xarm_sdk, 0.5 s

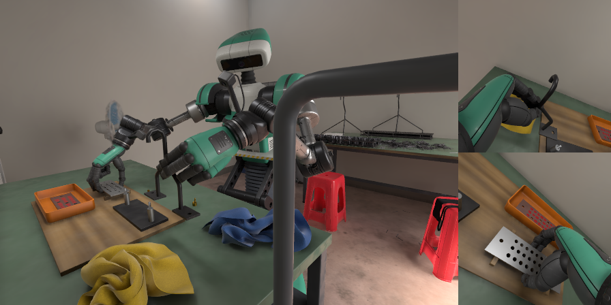R 608 -202 30, 1 -1 -100, 99 -12 1, 52, tips 15 13 124, 24 79 125, 6 79 125, -9 40 59, -21 39 53. L 689 219 170, 27 -81 -52, -95 -32 1, 0, tips 14 -41 124, 23 -48 125, 6 -48 125, -10 -43 56, -22 -42 51. Base. Camera 948 573 286, -77 -60 -21, -61 79 -4
right.set_servo_cartesian([608.0, -201.6, 30.2, 179.4, 0.6, 82.9])
right.set_gripper_position(458)
right.move_thumb(15.4, 12.7, 124.5)
right.move_index(23.8, 79.4, 125.2)
right.move_middle(6.3, 79.5, 125.1)
right.move_ring(-9.4, 39.7, 58.7)
right.move_little(-20.9, 39.4, 53.0)
left.set_servo_cartesian([688.5, 218.8, 169.8, 179.3, -58.5, -70.8])
left.set_gripper_position(0)
left.move_thumb(14.0, -41.2, 123.9)
left.move_index(23.3, -48.5, 125.0)
left.move_middle(6.0, -48.3, 124.7)
left.move_ring(-10.4, -43.2, 55.7)
left.move_little(-22.0, -41.6, 51.0)
base.move(0.0, 0.0, 0.0)

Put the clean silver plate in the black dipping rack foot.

right.set_servo_cartesian([611.5, -181.8, 92.0, 179.2, 0.5, 82.9])
right.set_gripper_position(330)
right.move_thumb(16.1, 23.3, 123.5)
right.move_index(22.8, 73.3, 124.5)
right.move_middle(6.1, 74.2, 124.1)
right.move_ring(-10.4, 40.7, 57.7)
right.move_little(-21.0, 40.7, 51.4)
left.set_servo_cartesian([688.1, 218.9, 170.5, 179.4, -58.5, -70.9])
left.move_thumb(16.0, -53.3, 119.8)
left.move_index(21.0, -41.3, 122.1)
left.move_middle(5.4, -42.4, 121.6)
left.move_ring(-10.7, -43.5, 55.4)
left.move_little(-21.4, -41.1, 51.5)
